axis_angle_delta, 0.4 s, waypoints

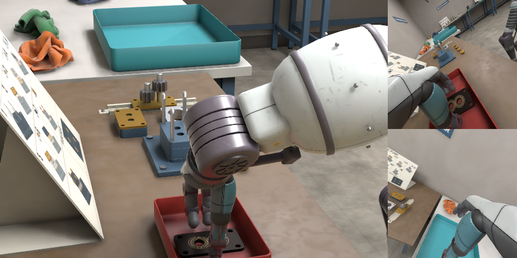R 545 -429 444, 0 0 -100, 100 0 0, 119, tips 21 -14 152, 30 130 154, 6 130 155. L 696 488 28, 1 -2 -100, -12 99 -2, 68, tips 21 -14 153, 34 -102 155, 9 -102 155. Camera 837 1342 585, -12 -91 -40, -99 13 1

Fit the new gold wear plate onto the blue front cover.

right position: 0.0 0.0 0.0
left position: 0.0 -0.1 2.1; gripper: 7.8; thumb: 0.0 0.6 0.0; index: 0.0 -0.5 0.0; middle: 0.0 -0.5 0.0
